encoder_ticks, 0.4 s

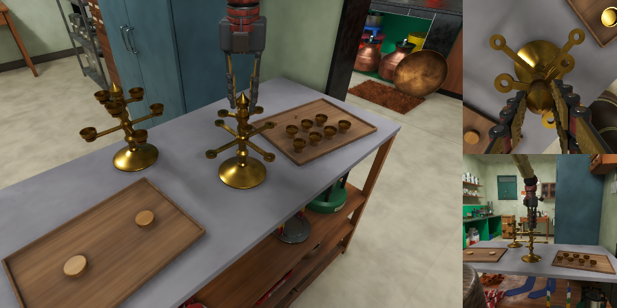R joints 15 31 14 78 0 56 -145, 687 -178 1034, 0 0 -100, -76 -65 0, 31. Torso joints 261. Camera 260 232 1348, 59 -51 -63, -67 -74 -2
2221,2403,2212,2935,2047,2682,394,31,261

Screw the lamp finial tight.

2221,2404,2212,2934,2046,2684,468,1,261
